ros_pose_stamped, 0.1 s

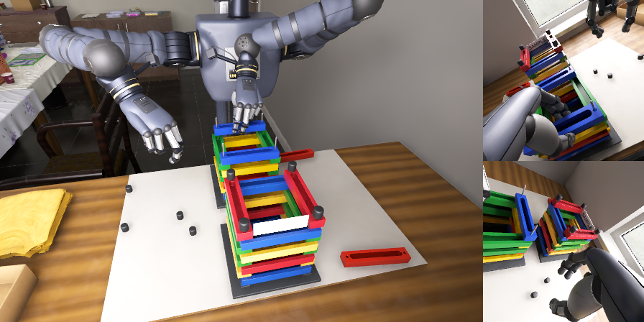R 531 -265 207, 1 0 -100, 70 72 1, 41, tips 15 19 125, 24 75 125, 7 75 125, -10 40 66, -21 39 60. L 388 -74 171, 2 -20 -98, -100 -1 -2, 22, tips 15 -27 124, 24 -64 126, 6 -65 125, -10 -42 56, -22 -42 51. Base. Camera 1057 -193 564, -78 15 -61, 20 98 0
right_pose: {position: {x: 0.5309, y: -0.2647, z: 0.2072}, orientation: {x: 0.377, y: 0.926, z: 0.002, w: 0.002}}
right_gripper: {position: 0.0409}
right_thumb: {thumb_x: 0.0150, thumb_y: 0.0187, thumb_z: 0.1246}
right_index: {index_x: 0.0240, index_y: 0.0747, index_z: 0.1253}
right_middle: {middle_x: 0.0067, middle_y: 0.0746, middle_z: 0.1253}
right_ring: {ring_x: -0.0100, ring_y: 0.0400, ring_z: 0.0659}
right_little: {little_x: -0.0215, little_y: 0.0393, little_z: 0.0600}
left_pose: {position: {x: 0.3876, y: -0.0737, z: 0.1709}, orientation: {x: 0.707, y: -0.699, z: 0.080, w: 0.066}}
left_gripper: {position: 0.0224}
left_thumb: {thumb_x: 0.0146, thumb_y: -0.0269, thumb_z: 0.1244}
left_index: {index_x: 0.0240, index_y: -0.0641, index_z: 0.1258}
left_middle: {middle_x: 0.0057, middle_y: -0.0646, middle_z: 0.1249}
left_ring: {ring_x: -0.0103, ring_y: -0.0420, ring_z: 0.0559}
left_little: {little_x: -0.0220, little_y: -0.0417, little_z: 0.0506}
base: {forward: 0.0000, left: 0.0000, turn_left: 0.000}

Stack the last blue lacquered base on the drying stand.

right_pose: {position: {x: 0.5308, y: -0.2643, z: 0.2076}, orientation: {x: 0.377, y: 0.926, z: 0.002, w: 0.002}}
right_gripper: {position: 0.0410}
right_thumb: {thumb_x: 0.0152, thumb_y: 0.0188, thumb_z: 0.1247}
right_index: {index_x: 0.0240, index_y: 0.0750, index_z: 0.1253}
right_middle: {middle_x: 0.0066, middle_y: 0.0746, middle_z: 0.1252}
right_ring: {ring_x: -0.0100, ring_y: 0.0401, ring_z: 0.0658}
right_little: {little_x: -0.0214, little_y: 0.0395, little_z: 0.0596}
left_pose: {position: {x: 0.3868, y: -0.0734, z: 0.1655}, orientation: {x: 0.707, y: -0.699, z: 0.080, w: 0.066}}
left_gripper: {position: 0.0078}
left_thumb: {thumb_x: 0.0177, thumb_y: -0.0514, thumb_z: 0.1161}
left_index: {index_x: 0.0220, index_y: -0.0511, index_z: 0.1213}
left_middle: {middle_x: 0.0053, middle_y: -0.0548, middle_z: 0.1207}
left_ring: {ring_x: -0.0100, ring_y: -0.0418, ring_z: 0.0560}
left_little: {little_x: -0.0213, little_y: -0.0409, little_z: 0.0510}
